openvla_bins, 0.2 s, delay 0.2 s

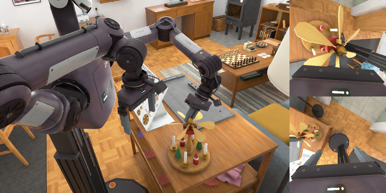R -13 67 624, 9 82 57, -61 50 -62, 110. L 201 108 940, -41 86 31, -84 -22 -50, 10. Base. Camera 1651, -9 -82 -57

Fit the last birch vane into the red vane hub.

128 128 128 128 128 128 255 128 128 128 128 128 128 45 128 128 128
